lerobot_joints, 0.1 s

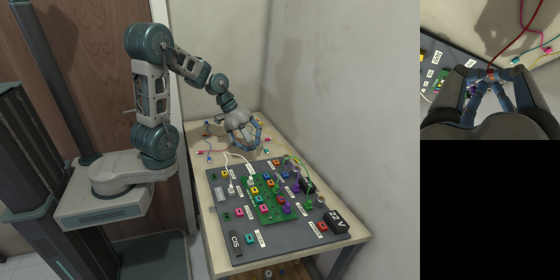R joints 6 -47 2 133 38 31 21, 565 34 80, 43 -32 -84, 89 0 45, 21, tips 0 -22 157, 21 0 157, 0 18 156, -18 0 156. Torso joints 544. Base. Camera 295 -598 562, 14 82 -56, 98 -20 -5
{"j1.pos": 6.4, "j2.pos": -47.2, "j3.pos": 2.0, "j4.pos": 133.0, "j5.pos": 37.9, "j6.pos": 31.1, "j7.pos": 21.1, "grip.pos": 13, "thumb_x.pos": 0.0, "thumb_y.pos": -21.7, "thumb_z.pos": 156.9, "index_x.pos": 21.4, "index_y.pos": 0.0, "index_z.pos": 156.6, "middle_x.pos": 0.0, "middle_y.pos": 18.4, "middle_z.pos": 156.0, "ring_x.pos": -18.3, "ring_y.pos": 0.0, "ring_z.pos": 156.0, "t1.pos": 543.6, "forward.pos": 0.0, "left.pos": 0.0, "turn_left.pos": 0.0}

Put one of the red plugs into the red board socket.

{"j1.pos": 9.4, "j2.pos": -51.4, "j3.pos": -1.5, "j4.pos": 139.9, "j5.pos": 36.4, "j6.pos": 21.7, "j7.pos": 11.6, "grip.pos": 12, "thumb_x.pos": 0.0, "thumb_y.pos": -20.1, "thumb_z.pos": 156.3, "index_x.pos": 18.5, "index_y.pos": 0.0, "index_z.pos": 155.5, "middle_x.pos": 0.0, "middle_y.pos": 18.1, "middle_z.pos": 155.8, "ring_x.pos": -18.0, "ring_y.pos": 0.0, "ring_z.pos": 155.8, "t1.pos": 543.6, "forward.pos": 0.1, "left.pos": 0.0, "turn_left.pos": 0.0}
